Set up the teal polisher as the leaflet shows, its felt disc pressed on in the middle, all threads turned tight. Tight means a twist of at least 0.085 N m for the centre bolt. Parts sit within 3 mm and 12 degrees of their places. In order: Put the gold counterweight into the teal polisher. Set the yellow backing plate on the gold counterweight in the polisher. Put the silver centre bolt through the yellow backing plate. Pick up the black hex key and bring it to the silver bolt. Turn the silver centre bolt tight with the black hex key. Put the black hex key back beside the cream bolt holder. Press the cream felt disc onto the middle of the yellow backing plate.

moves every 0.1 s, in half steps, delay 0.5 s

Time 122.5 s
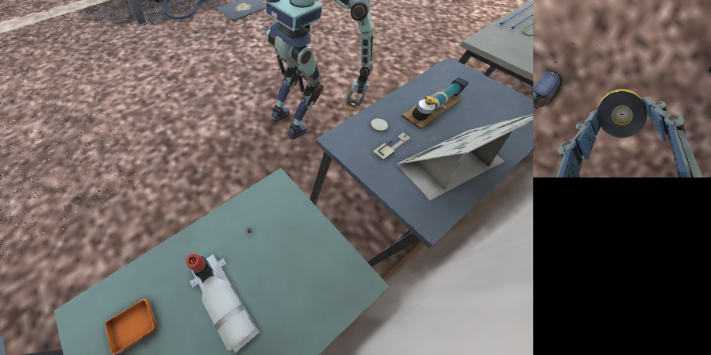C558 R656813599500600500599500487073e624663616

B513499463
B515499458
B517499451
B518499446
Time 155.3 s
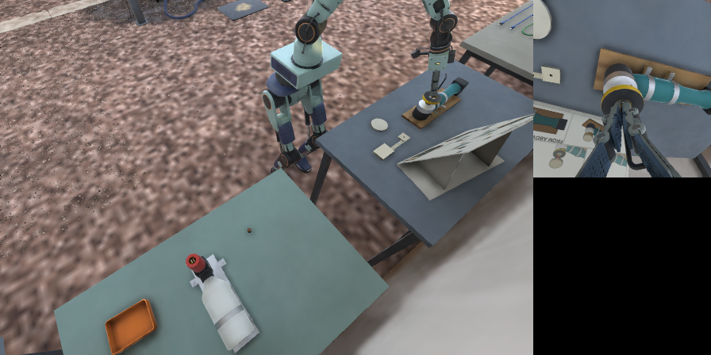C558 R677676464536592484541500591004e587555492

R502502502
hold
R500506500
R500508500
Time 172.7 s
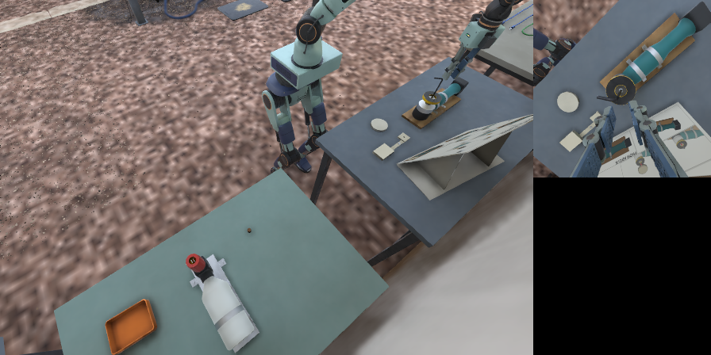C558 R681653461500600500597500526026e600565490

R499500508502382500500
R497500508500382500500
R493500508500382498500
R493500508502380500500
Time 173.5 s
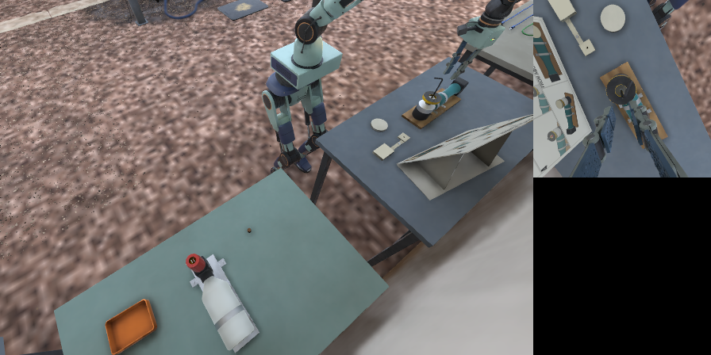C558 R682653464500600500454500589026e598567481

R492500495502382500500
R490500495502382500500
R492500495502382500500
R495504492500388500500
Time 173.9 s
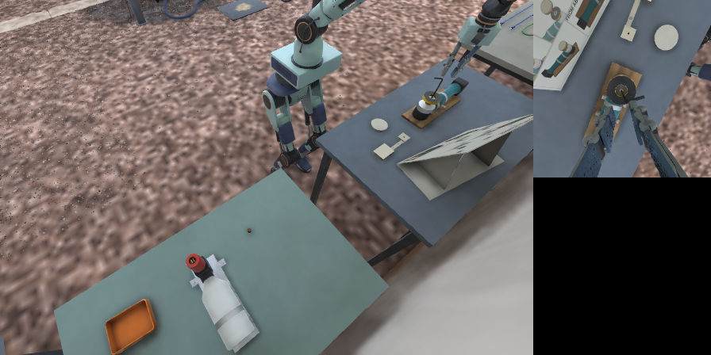C558 R680653465500600500402500519026e595568475

R496516494500432500500
R498530500500474500500
R500532500
R500528500500500500474
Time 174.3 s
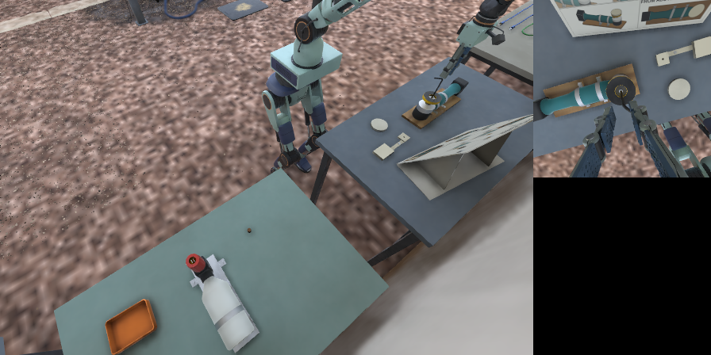C558 R678653465500600500424500435026e592569470

R500516500
hold
hold
hold
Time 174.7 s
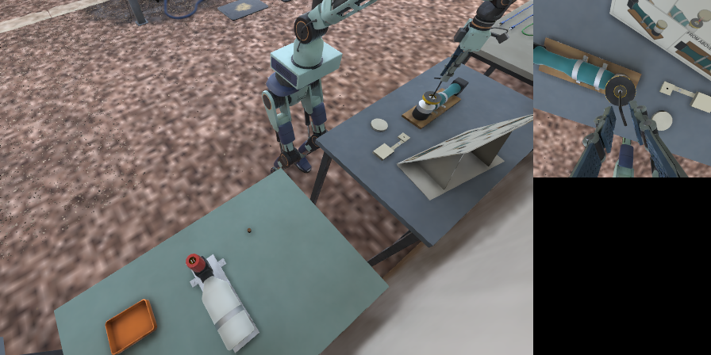C558 R677656464500600499468499405026e591572465

hold
R500500500500508500500
R504502500500550500500
R508502503500596500500
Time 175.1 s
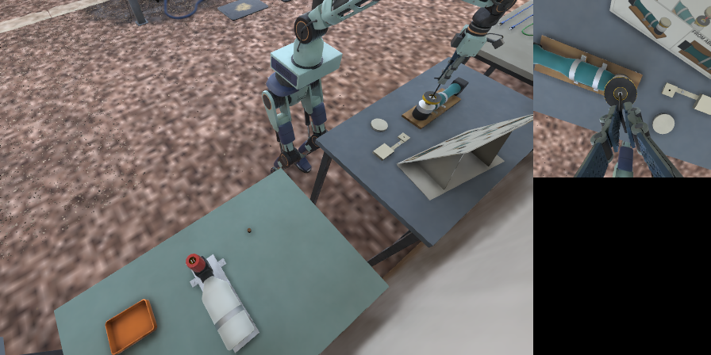C558 R678660464500600499469499405004e592573465

R510502505498614500500
R510502503496620500500
R508502501496622500500
R508502499498620500500
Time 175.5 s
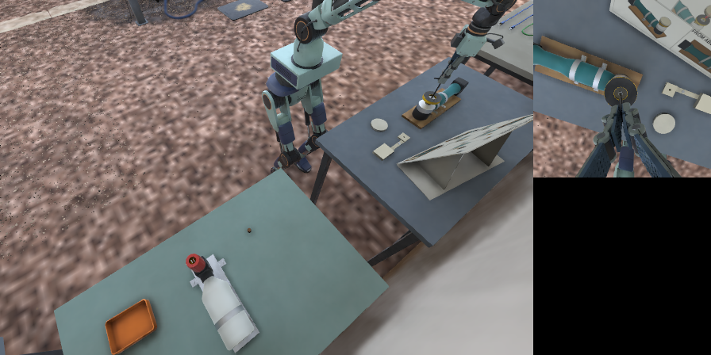C558 R678660464500600500466500406004e592573465

R508502497498622500500
R508502497496620502500
R506502496496618502500
R504502494496618502500
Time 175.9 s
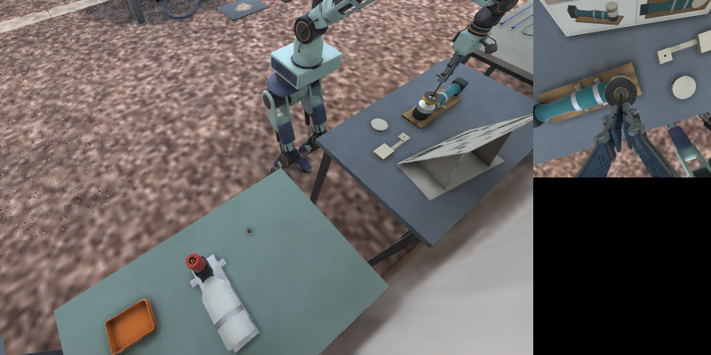C558 R679660465499600501409500458004e595571471

R503502492498620500500
R503502492498618502500
R501502492498618502500
R498502494498618502500
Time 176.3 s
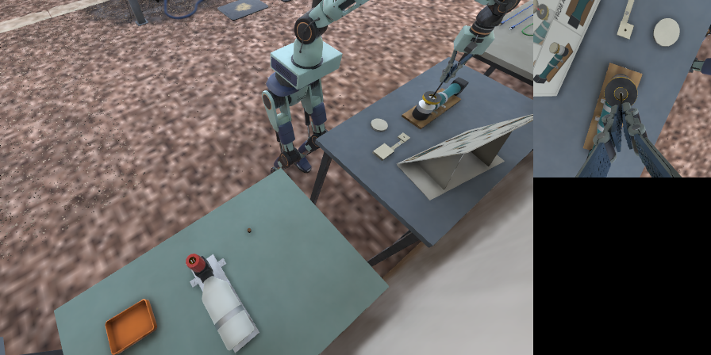C558 R681660465500600501411499545004e597569476

R496502494498618502500
R496502494498618502500
R496502496500620502500
R494502498500618502500
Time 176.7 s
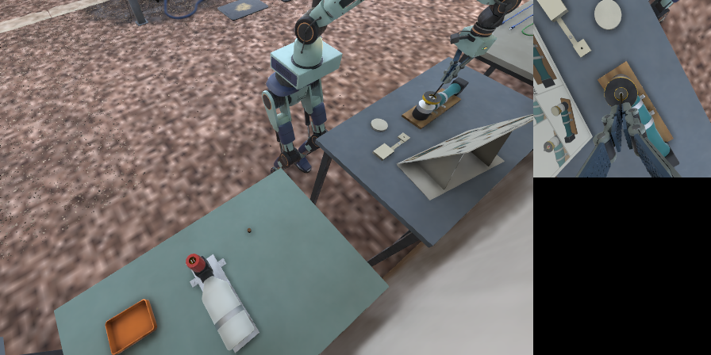C558 R682660463501600501479499598004e599568482

R494502500498618502500
R494502502498618502500
R492502501500620500500e501494518
R492502503500622500500
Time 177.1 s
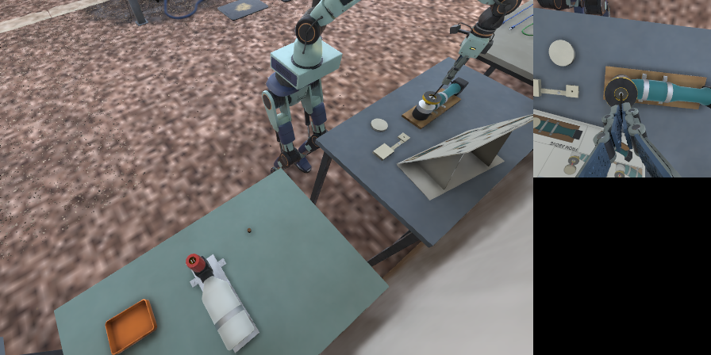C558 R681660462501600500564499577004e600567487

R494502506500622500500
R495502508498620502500
R497502508498616500500
R499502508500618500500
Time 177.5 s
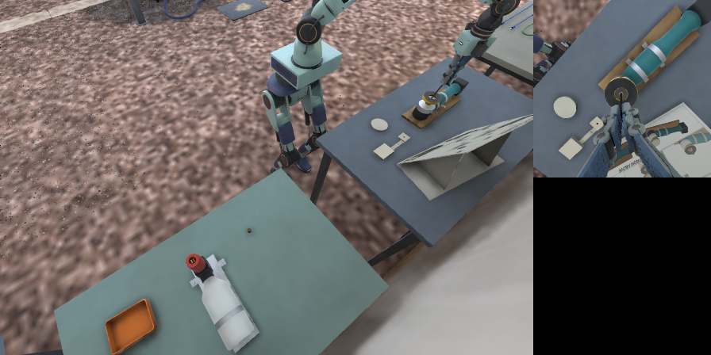C558 R680660461500600499600500500004e602566492

R501502508500620500500
R503500508500612500500
R502500504500568500500
R502500500500524498500
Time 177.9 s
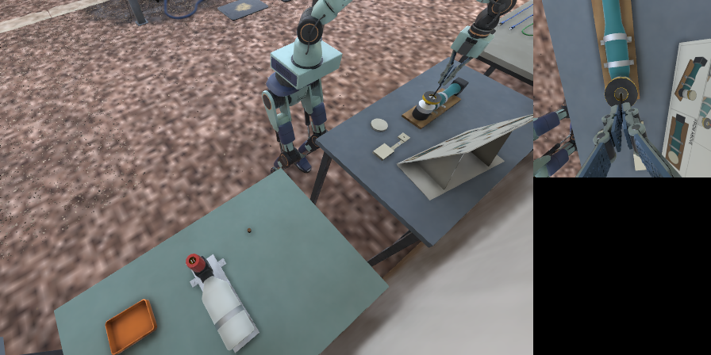C558 R678660462500600499561500421004e602565498

hold
hold
R502500500500498500520
hold
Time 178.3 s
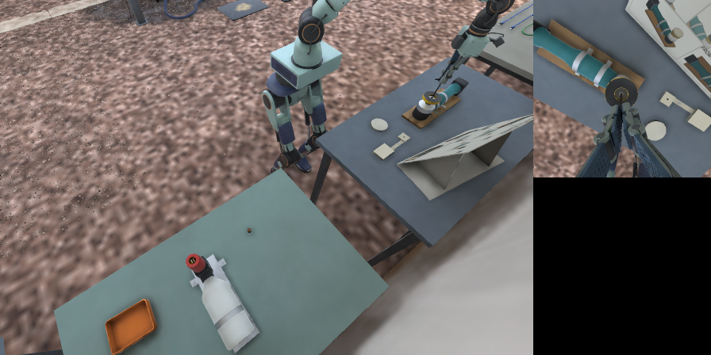C558 R678660464499600500478500402004e604566504

hold
hold
R498496500
R496472500
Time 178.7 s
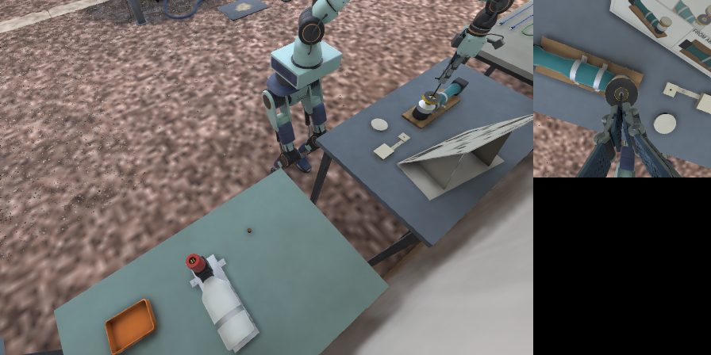C558 R678660464500600500468500405004e604566504

R496450500500492500500
R496460496500450500500
R499488492500406500500
R501502490502384500500
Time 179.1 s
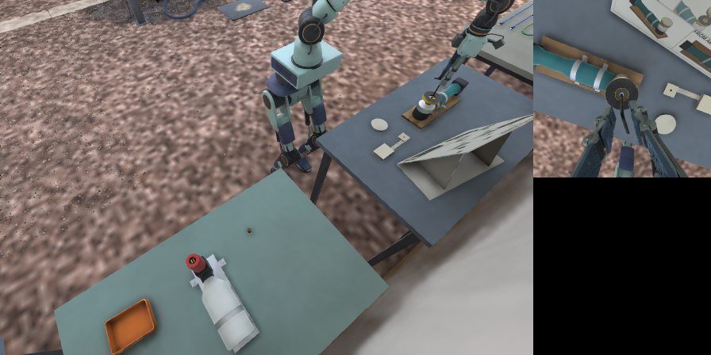C558 R678660464500600500468500405026e605566504

R503500490502382500500
R505500492502382500500
R506500494502382498500
R508500495502382498500
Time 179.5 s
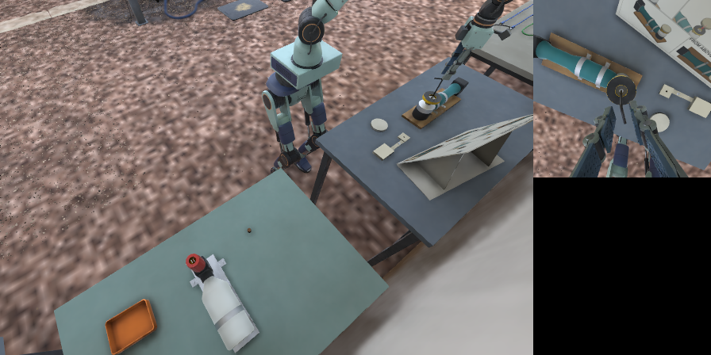C558 R678653464500600500483500401026e602564503

R508500495500382500500
R510502497500380500500
R510502501502380500500
R510500503502382500500
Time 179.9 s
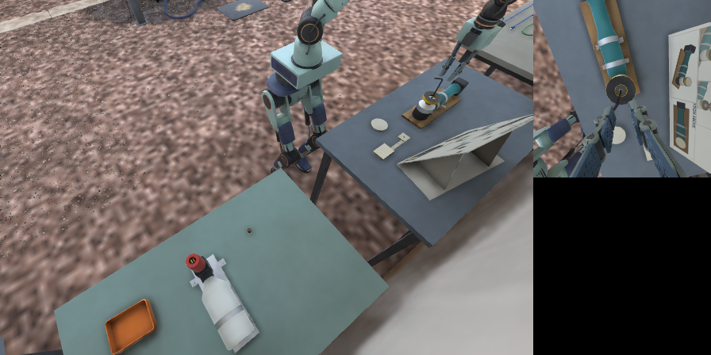C558 R678653462500600500565500424026e601564497

R510500505502382498500
R508500507502380498500
R505500508500382500500
R503500510500380500500
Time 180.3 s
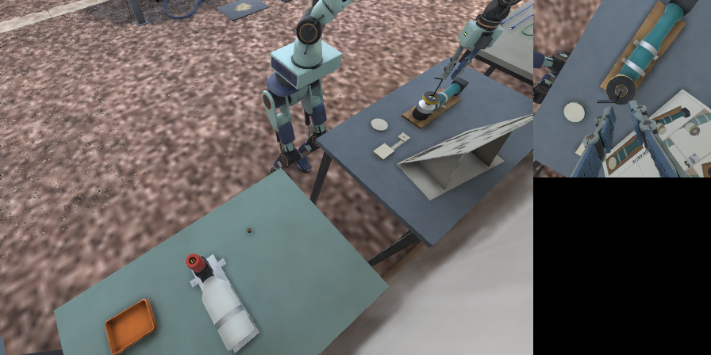C558 R680653461500600500600500505026e600565492

R501502510502380500500
R497502508502380500500
R497500508502382498500
R495500510502378498500
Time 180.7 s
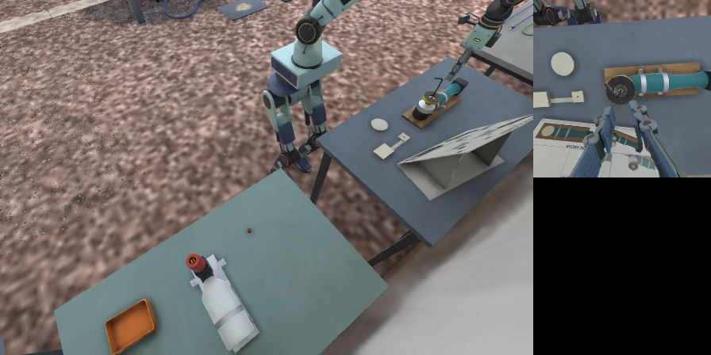C558 R682653462500600500560500580026e600566487

R493500508500380500500
R492500505500382500500
R492500503502382500500
R490500499502382500500
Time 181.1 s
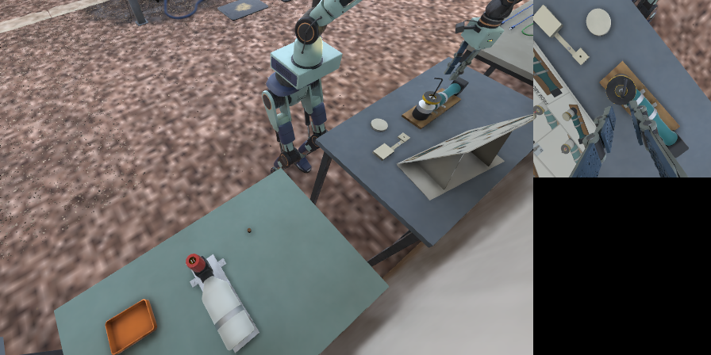C558 R682653463500600500475500597026e599567483

R490500499500378500500
R490500497500380498500
R490500495502380500500
R491502491502378500500
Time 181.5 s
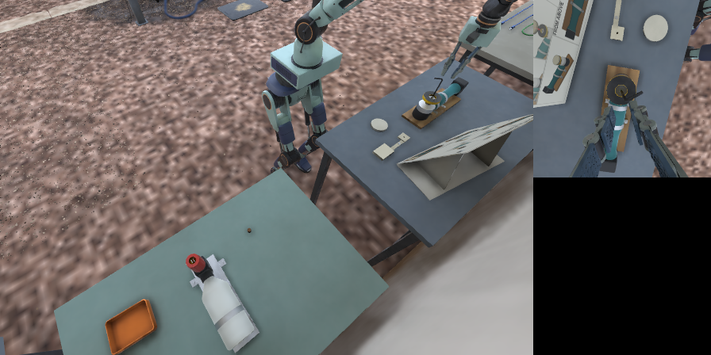C558 R681653465500600500408500540026e596567479

R495504492500388500500
R496516496500430500500
R500528500500476500500
R500532500
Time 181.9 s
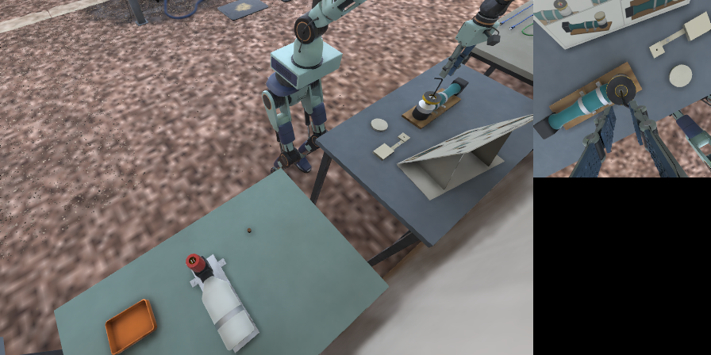C558 R679653465500600500411500454026e593568473

R500528500500500500474
R500516500
hold
hold
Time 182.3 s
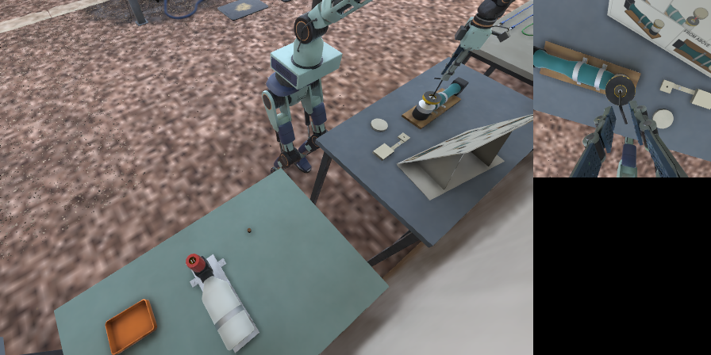C558 R677655464500600499467499406026e591570468

hold
hold
R500500500500508500500
R504500500500550500500
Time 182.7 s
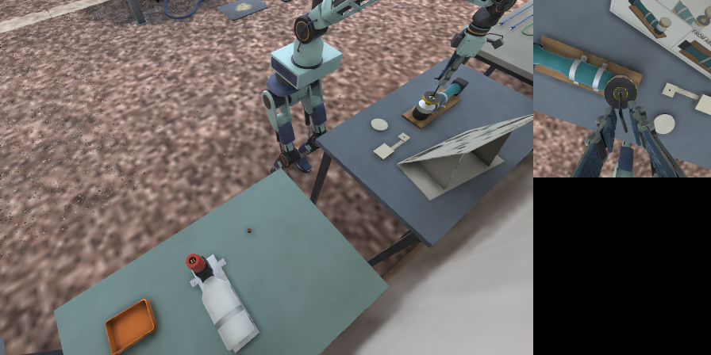C558 R678661464500600500468500405017e592571467

R508502503500596500500
R510502503498616500500
R510502503496618500500
R510502501496618500500
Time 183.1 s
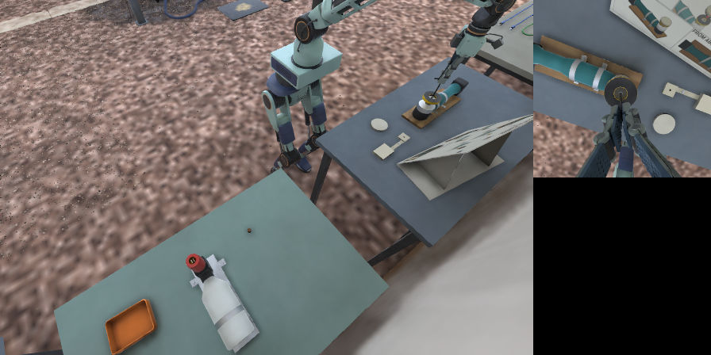C558 R677661464500600500468500405004e592571467

R508502499498618500500
R508502497498618500500
R508502497496618502500
R506502496496620502500
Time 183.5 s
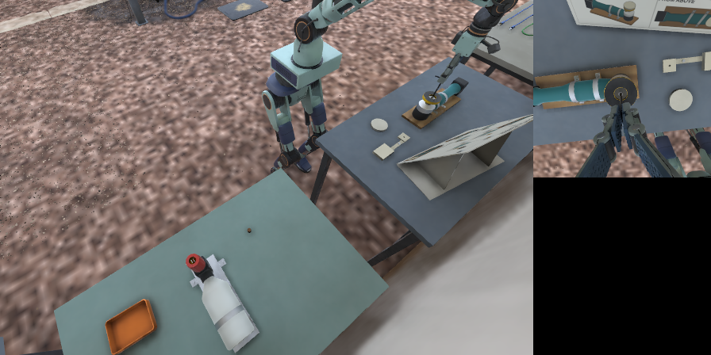C558 R679661465499600501421500439004e594570471

R504502494496618502500
R502502494498618500500
R503502492498620502500
R501502492498620502500
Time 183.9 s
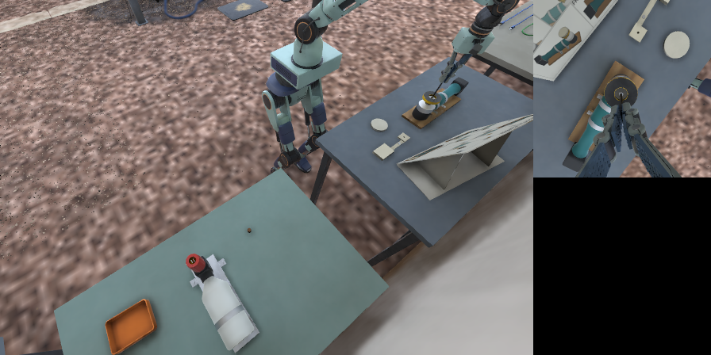C558 R680661465500600502403500524004e597569477

R500502494498620502500
R496500494498620502500
R496500494498618502500
R494500496500622500500
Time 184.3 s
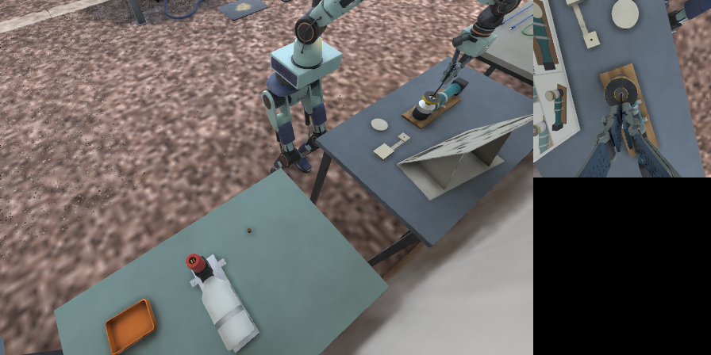C558 R682661464500600501457500590004e599568482

R494500498498622500500
R494500500498618502500
R494500500500620502500
R494500502500618500500
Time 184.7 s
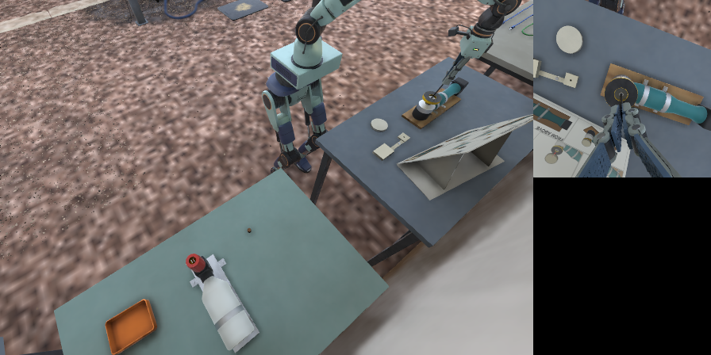C558 R682661462500600500544500590004e601567487

R492500503498620500500
R494500506498620500500
R496500506500620500500
R497500508500620500500e505500520
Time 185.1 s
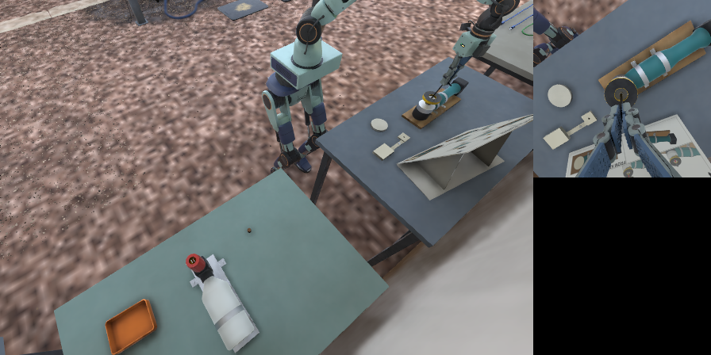C558 R680661461500600500598500521004e602566493

R499500508498618500500
R499500508498620500500
R501500508500612500500
R502500504500568500500
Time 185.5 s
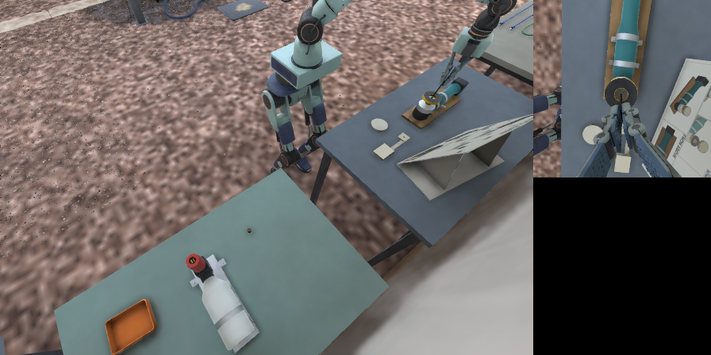C558 R679661462500600500578500437004e603565498

R502500502500522500500
hold
hold
R500500500500500498520
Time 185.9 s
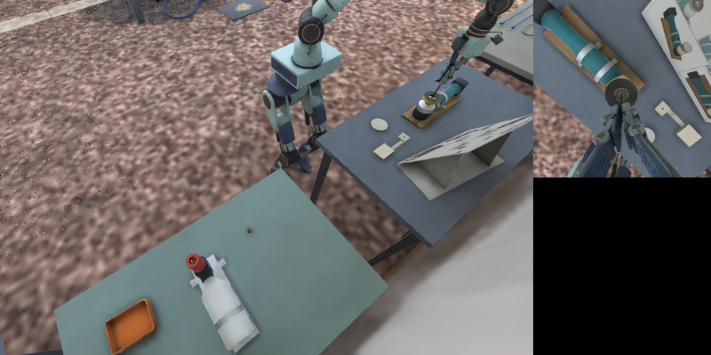C558 R678661463500600499498499400004e604566504

hold
hold
hold
R500496500
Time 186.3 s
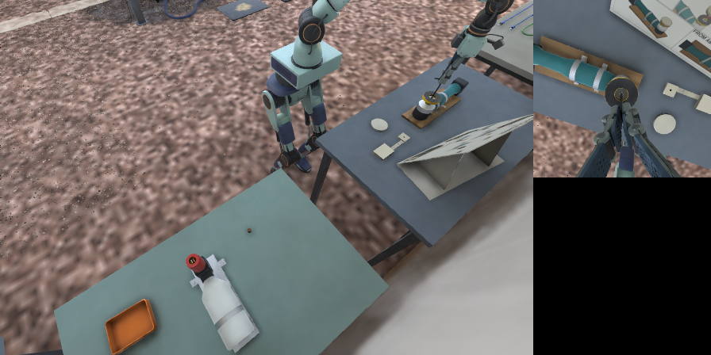C558 R678661464499600500468500405004e605567506

R498472500
R496450500500492500500
R496460496500450500500
R499488492500406500500
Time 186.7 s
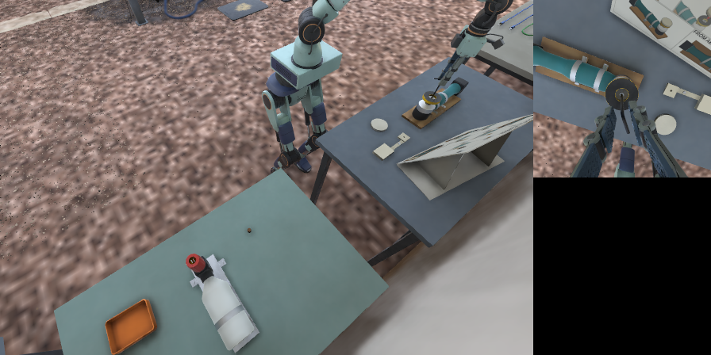C558 R678661464500600500468500405026e605566506

R501500488502384500500
R503500490502382500500
R505500492500380500500
R507502492500380500500
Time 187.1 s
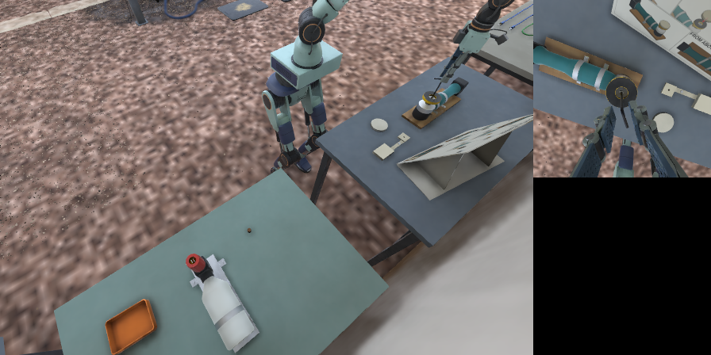C558 R678655464500600500471500404026e603565506

R508500495502382500500
R508500495502380500500
R508500499502380500500
R510502501502382500500
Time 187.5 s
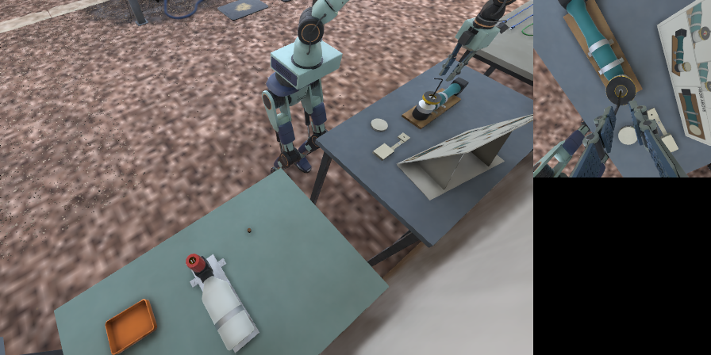C558 R678653462500600500546500411026e601564500

R510500503500382498500
R510500505500380498500
R508500507502382500500
R506502506502380500500
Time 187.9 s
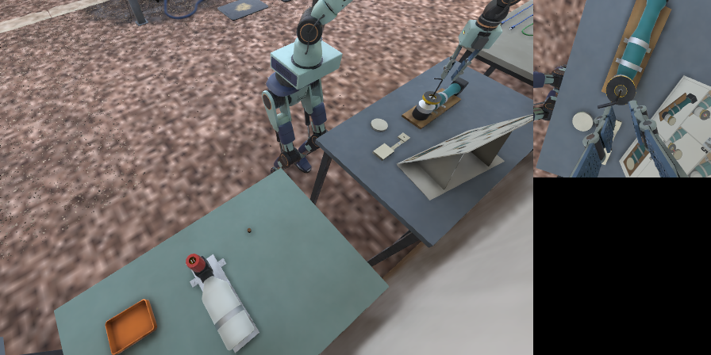C558 R680653461500600500598500482026e601565494

R503500508502380500500
R499500510500380500500
R499500510500380500500
R497500510502382500500
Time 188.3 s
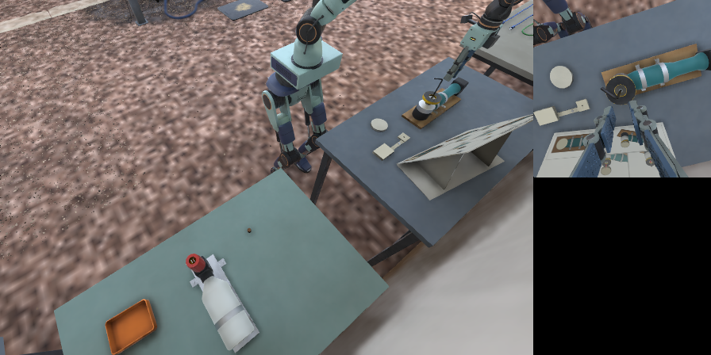C558 R682653461501600500576500565026e600566490

R495500508502380500500
R493502508502380500500
R492500505502382500500
R490500503502380498500
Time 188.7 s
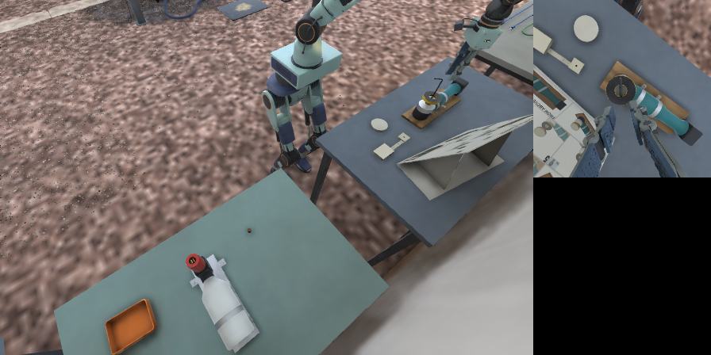C558 R682653463500600500496500600026e599567485

R490500501502382498500
R490500499500378500500
R490500497500382500500
R490500495502380500500
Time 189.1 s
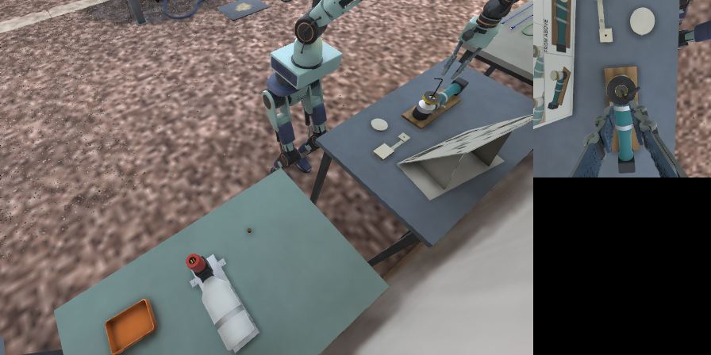C558 R682654465500600500420500560026e597567481

R492500493502380500500
R495504492500388500500
R496516494500430500500
R498528498
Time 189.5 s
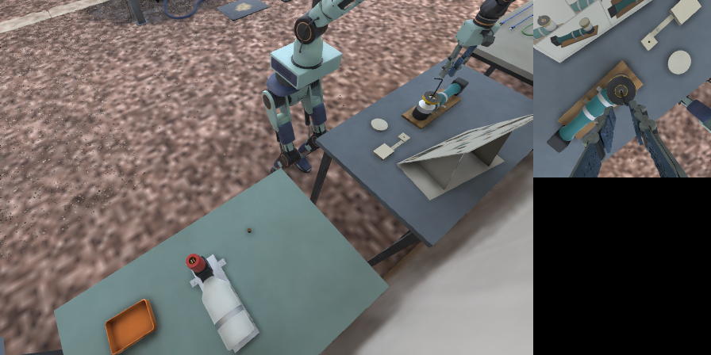C558 R679654465500600500403500474026e594567476

R500534502
R500528500500500500474
R500516500
hold
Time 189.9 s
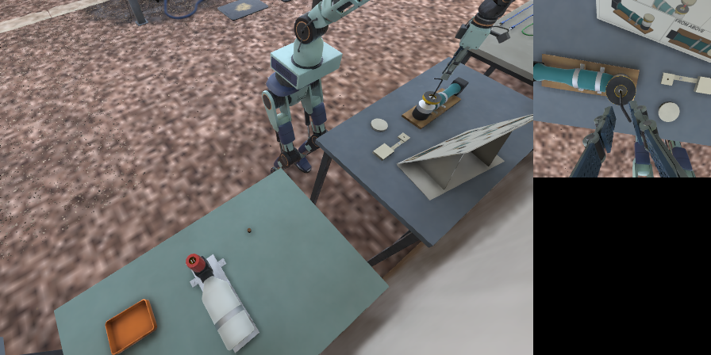C558 R678654464500600500458499409026e592569470

hold
hold
hold
R500500500500508500500
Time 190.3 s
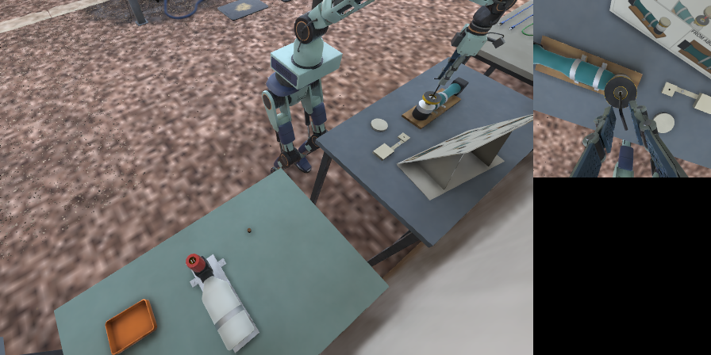C558 R677660464499600500469500405024e592571468

R504500502500550500500
R508502503498596500500
R510502505498616500500
R510502503498618500500
